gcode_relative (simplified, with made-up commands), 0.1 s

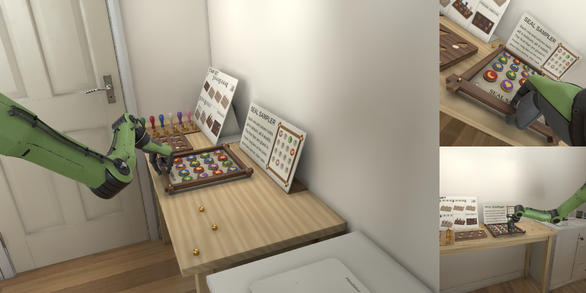R 480 -516 29, 2 0 -100, 4 -100 0, 7, tips 15 30 124, 16 60 126, 7 44 65, -10 38 59. Base. Camera -619 -519 561, 91 -17 -39, -21 -97 -7

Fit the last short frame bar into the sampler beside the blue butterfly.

G91 G1 X0.0 Y0.0 Z0.0 A0.0 B0.0 C0.0 S11.4
M100 (thumb) -0.1 -1.7 0.0
M100 (index) -0.6 1.7 0.0
